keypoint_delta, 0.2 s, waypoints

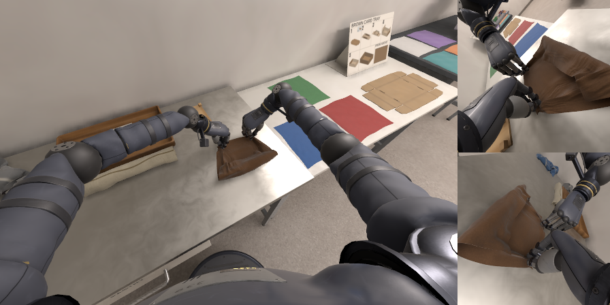R 99 595 514, -4 100 6, -92 -1 -40, 0, tips 15 39 125, 22 51 126, 4 51 126, -13 47 122, -28 49 110. L -33 596 464, -1 100 3, -92 0 -40, 0, tips 15 -52 122, 24 -52 125, 4 -46 124, -13 -47 122, -27 -49 110. Base. Head -9 54. Camera 1471, 0 81 58, 100 0 0

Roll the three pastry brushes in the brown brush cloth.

R502502497499500501499500501t504533484i497481492m501491495r500500500l501500500 L501504497492499501501499505t504479488i496514493m501506497r500500500l500500500 B500500500
